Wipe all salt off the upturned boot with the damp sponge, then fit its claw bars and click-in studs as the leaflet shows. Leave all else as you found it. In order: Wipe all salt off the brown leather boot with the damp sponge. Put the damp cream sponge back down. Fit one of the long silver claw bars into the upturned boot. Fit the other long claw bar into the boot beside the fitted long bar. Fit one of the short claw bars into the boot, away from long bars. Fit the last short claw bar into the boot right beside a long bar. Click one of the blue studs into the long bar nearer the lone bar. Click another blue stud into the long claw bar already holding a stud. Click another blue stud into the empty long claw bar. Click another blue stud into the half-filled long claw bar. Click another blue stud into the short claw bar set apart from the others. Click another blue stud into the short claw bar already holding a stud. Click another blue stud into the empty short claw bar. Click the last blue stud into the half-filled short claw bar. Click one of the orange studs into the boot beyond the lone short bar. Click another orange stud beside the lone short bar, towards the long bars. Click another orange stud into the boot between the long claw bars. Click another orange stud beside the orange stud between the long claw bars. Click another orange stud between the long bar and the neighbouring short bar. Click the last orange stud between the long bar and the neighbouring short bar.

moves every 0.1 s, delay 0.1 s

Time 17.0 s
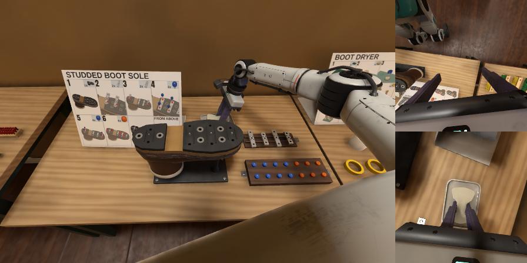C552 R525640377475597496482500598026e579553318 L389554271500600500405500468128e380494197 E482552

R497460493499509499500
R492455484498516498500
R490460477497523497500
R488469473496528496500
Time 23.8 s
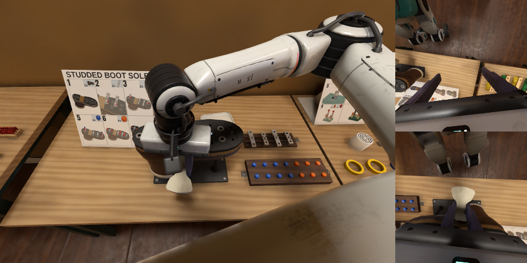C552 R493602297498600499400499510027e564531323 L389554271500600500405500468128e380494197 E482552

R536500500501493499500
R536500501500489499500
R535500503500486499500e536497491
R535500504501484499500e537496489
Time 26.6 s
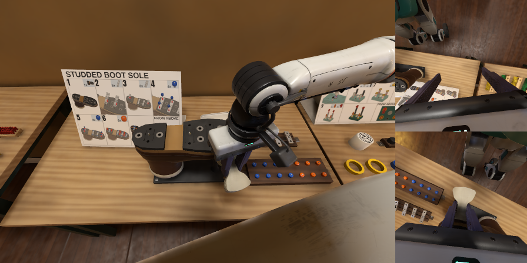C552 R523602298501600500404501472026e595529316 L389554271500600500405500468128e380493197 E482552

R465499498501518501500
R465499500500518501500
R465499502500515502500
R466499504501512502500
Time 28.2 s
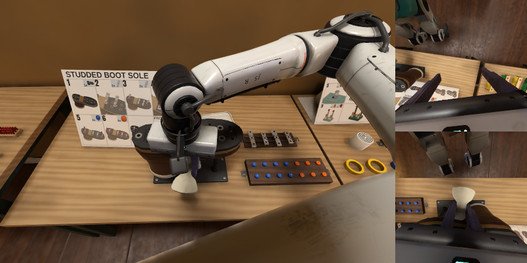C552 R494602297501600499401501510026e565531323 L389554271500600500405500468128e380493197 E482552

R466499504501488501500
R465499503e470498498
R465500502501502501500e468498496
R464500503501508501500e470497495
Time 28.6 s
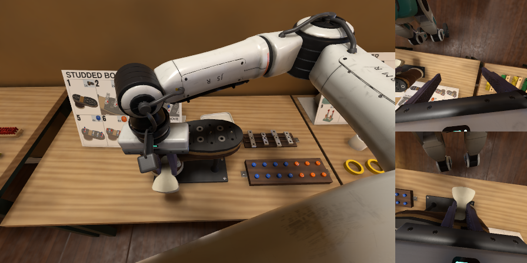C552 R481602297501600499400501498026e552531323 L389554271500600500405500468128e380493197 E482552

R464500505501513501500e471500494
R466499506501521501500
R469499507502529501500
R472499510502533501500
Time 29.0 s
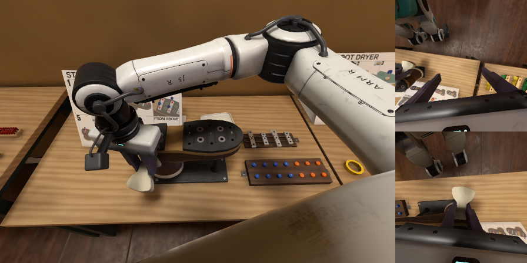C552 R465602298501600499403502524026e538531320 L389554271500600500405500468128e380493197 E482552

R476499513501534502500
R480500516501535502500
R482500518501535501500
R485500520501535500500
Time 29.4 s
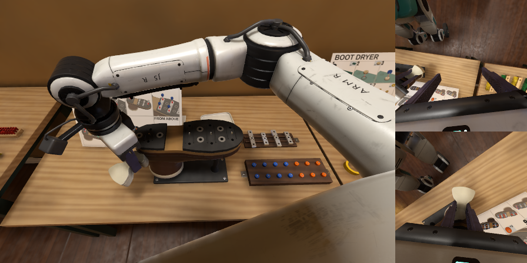C552 R456602303500600499428501569027e530531317 L389554271500600500405500468128e380493197 E482552

R488500521502535500500
R492500522502535500500
R496500523501535500500
R498500525501535500500
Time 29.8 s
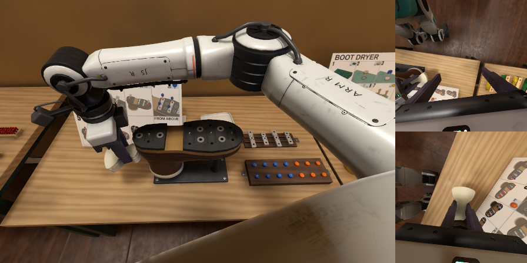C552 R450602310500600499472501596026e526531315 L389554271500600500405500468128e380493197 E482552

R501501525501535499500
R504501524501535499500
R507501523501535499500
R511500522501535499500
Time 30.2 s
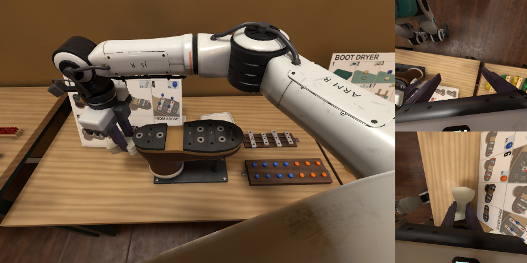C552 R450602320499600499524501597027e525532314 L389554271500600500405500468128e380493197 E482552

R514500521501535499500
R516500520500535499500
R519501518500535499500
R522501514500535499500
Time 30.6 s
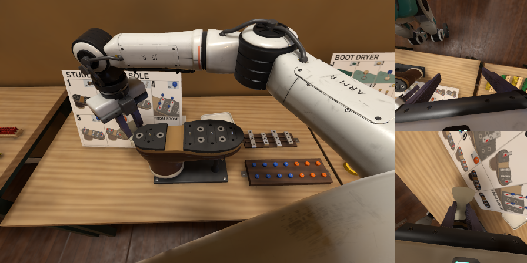C552 R454602328499600500570501571027e529531316 L389554271500600500405500468128e380493197 E482552

R524500511500534499500
R527500509499533499500
R531501506499531499500
R534501503499524499500
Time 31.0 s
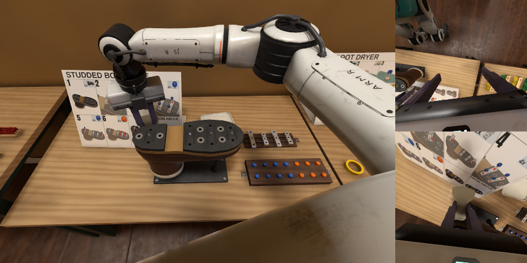C552 R464602334499600501596501528026e538531319 L389554271500600500405500468128e380493197 E482552

R535500501499516499500
R535500499499510499500
R535500498499505499500
R534500498499497499500
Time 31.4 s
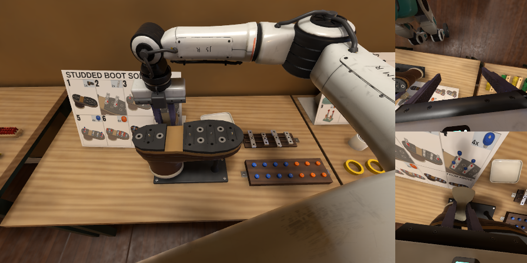C552 R479602335499600501600501506026e552530323 L389554271500600500405500468128e380493197 E482552

R533500499498489499500
R527500499498489498500
R520501499499492498500
R513501499
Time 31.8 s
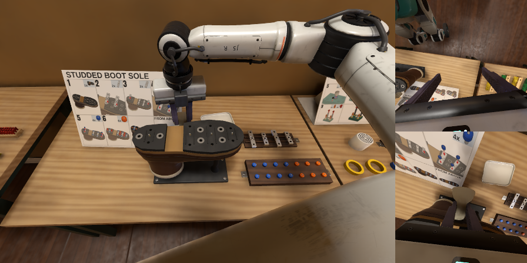C552 R491602336499600501598501518026e565530323 L389554271500600500405500468128e380493197 E482552

hold
hold
hold
hold
R514500499499501500500
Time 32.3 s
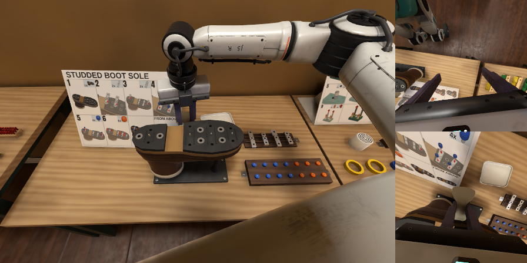C552 R492602337500600501598500520026e567530323 L389554271500600500405500468128e380493197 E482552

R526500502499504500500
R532500502499507500500
R534501501499510499500
R535501500499514499500
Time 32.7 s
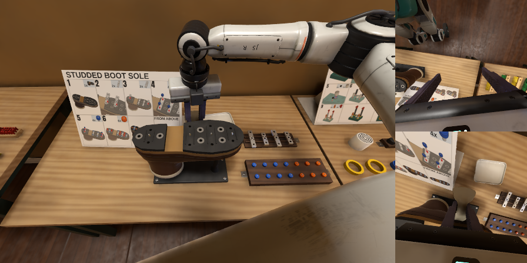C552 R499602338499600501599501516026e575530322 L389554271500600500405500468128e380493197 E482552

R537501498499517499500
R536500496499519499500
R535500495499520499500e527497489
R533500492499524499500e529496487
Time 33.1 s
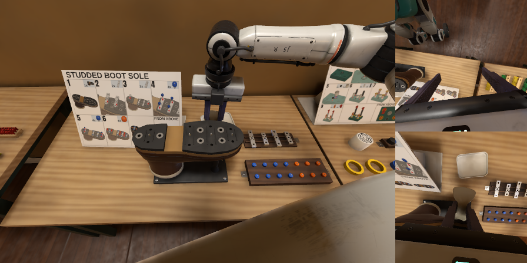C552 R516602339499600501599501490026e589531318 L389554271500600500405500468128e380493197 E482552

R531499489499529500500
R529500486499532500500
R525500484499534500500
R521500482499534500500
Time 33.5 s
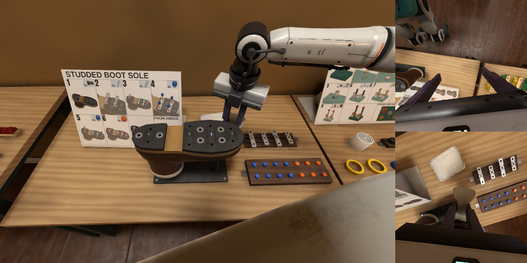C552 R530602335500600501586501449026e602530312 L389554271500600500405500468128e380493197 E482552

R518499481499534500500
R515499478499534500500
R511500476499533500500e512497489
R506500472499529500500
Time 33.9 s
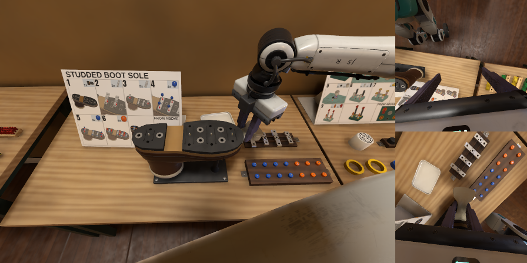C552 R538602328500600501554501416026e611530305 L389554271500600500405500468128e380493197 E482552

R502500469499522500500
R499500474499512500500
R496499484
R496499502499498501500
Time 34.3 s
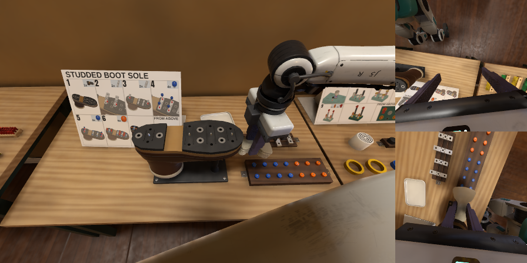C552 R541602315501600501516501401026e614530302 L389554271500600500405500468128e380493197 E482552

R497499518499493501500
R495499527500483501500
R491499530501474501500
R487499527501469501500
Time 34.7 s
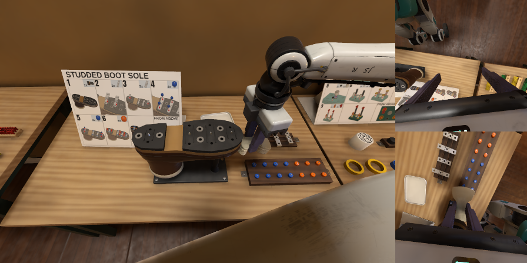C552 R541602320501600499527499404026e613530303 L389554271500600500405500468128e380493197 E482552

R484499524501466501500
R481498522501466501500
R477498521501466502500e480497514
R474499518501466502500e479496514
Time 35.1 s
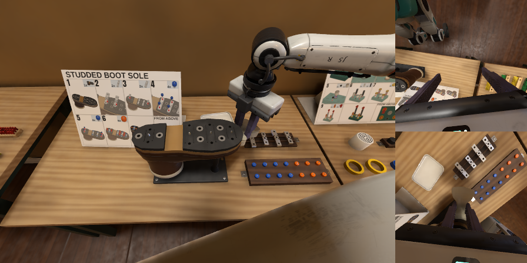C552 R536602330501600499569499428026e606530309 L389554271500600500405500468128e380493197 E482552

R471499515500466501500
R469499511500468501500
R467499508500471501500
R466499506501476501500
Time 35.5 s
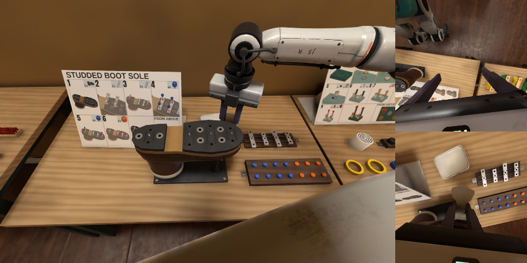C552 R525603337501600499595499469026e596530315 L389554271500600500405500468128e380493197 E482552

R465499504501481501500
R468499506500483501500
R472499508500485501500
R480499509500490501500
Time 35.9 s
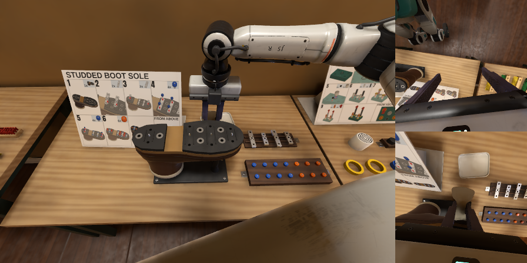C552 R511603339501600500600499500026e583530320 L389554271500600500405500468128e380493197 E482552

R488499509500495500500
hold
hold
hold
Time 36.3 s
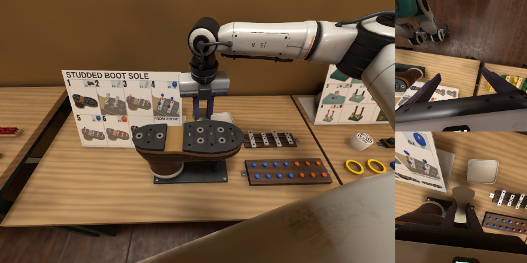C552 R505602342501600499600500509026e577530322 L389554271500600500405500468128e380493197 E482552

R504500505502489502500
R509501510503478503500
R512502512503473504500
R512503513503472504500
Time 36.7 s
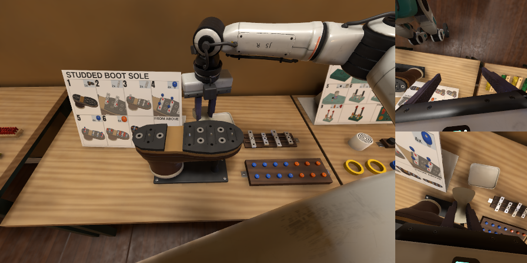C552 R507602345498600502597502526026e581531321 L389554271500600500405500468128e380493197 E482552

R513506515503472504500
R512508517503471504500
R512510518503471504500
R512512519503471504500
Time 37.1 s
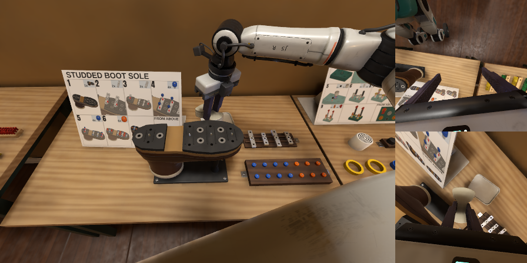C552 R513605351490599504576505565026e588533318 L389554271500600500405500468128e380493197 E482552

R512515522503471504500e507505497
R512518524504471504500
R512520526504471504500
R512523527503471504500
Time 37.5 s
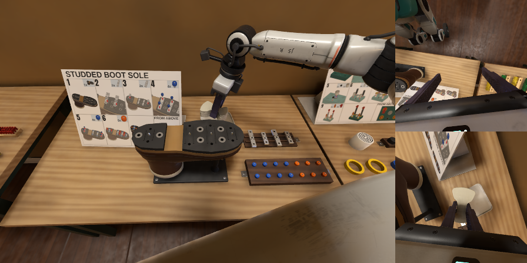C552 R518611361482598502541505591026e591536317 L389554271500600500405500468128e380493197 E482552

R512525527504471504500
R511528526504472504500
R509530520503477503500
R507532514502484502500
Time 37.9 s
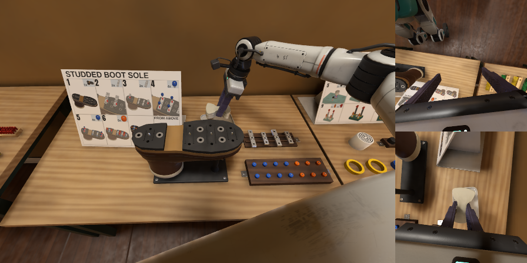C552 R523622373476597497498503600026e587543318 L389554271500600500405500468128e380493197 E482552

R504532508502491501500
R501529504
R501521501
R500512500
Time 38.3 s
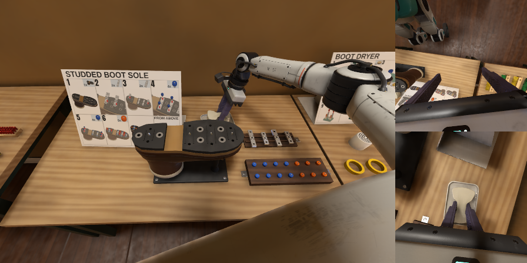C552 R525636377474597495482500598026e580550318 L389554271500600500405500468128e380493197 E482552

R500505500
hold
hold
R500500500500500500540
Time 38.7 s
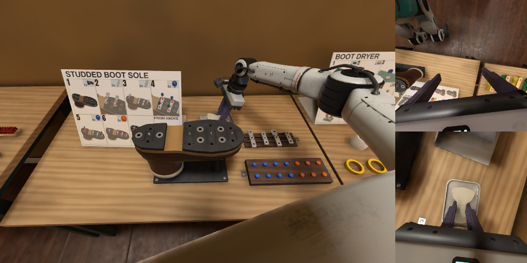C552 R525639377475597495482500598026e579552318 L389554271500600500405500468128e380493197 E482552

R500500500500500500540
R500500500500500500540
R500500500500500500540
R500500500500500500536
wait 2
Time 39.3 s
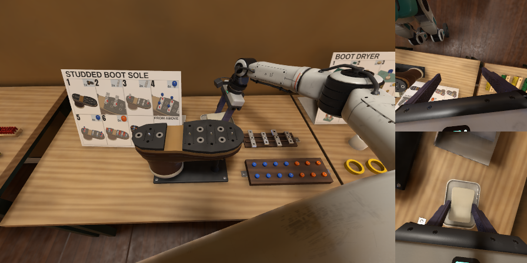C552 R525639377475597495482500598072e579552318 L389554271500600500405500468128e380493197 E482552

hold
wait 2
R500487500
R500473500500499500500
R502463498500497500500
